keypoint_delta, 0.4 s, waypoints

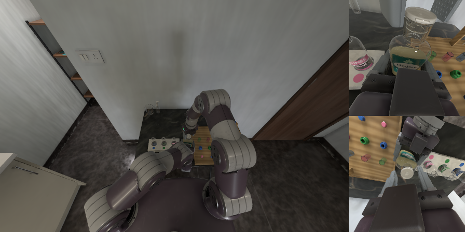R 103 719 443, 0 100 0, -90 0 -43, 56. L 104 827 449, 14 35 93, 99 0 -15, 79. Base. Head -6 49. Camera 892, 0 75 66, 100 0 0

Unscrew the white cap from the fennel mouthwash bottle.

R500518499450499477551500525 L500500500491499502510499499 B500500500
